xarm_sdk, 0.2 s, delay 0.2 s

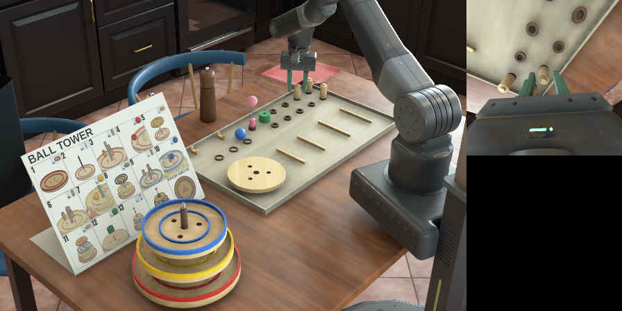R 717 -45 48, 0 0 -100, 56 83 0, 36. Base. Camera -1066 1063 1152, 75 -37 -55, -44 -90 -1
arm.set_servo_cartesian([717.1, -45.0, 47.7, -180.0, -0.1, 146.0])
arm.set_gripper_position(282)
base.move(0.0, 0.0, 0.0)

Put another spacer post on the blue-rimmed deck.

arm.set_servo_cartesian([716.5, -45.0, 41.6, -180.0, 0.0, 146.0])
arm.set_gripper_position(3)
